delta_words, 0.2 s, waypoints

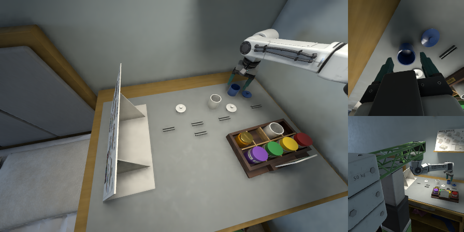R 355 459 498, -1 100 0, 87 1 -49, 74. Base. Head -12 58. Camera 539, 0 85 53, 100 0 0

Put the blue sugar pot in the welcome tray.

R down 18 near 1 tipaway 0 close 32
